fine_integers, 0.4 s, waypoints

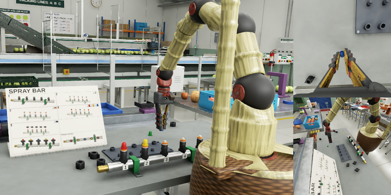R 657 -73 915, 1 0 -100, 1 100 0, 15. Base. Camera -601 763 1337, 85 -50 -18, -50 -87 4
65685,-7302,91538,120,31361,-26,1505,0,0,0

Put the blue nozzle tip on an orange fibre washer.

53883,155,96534,116,31454,12,0,17,3,0
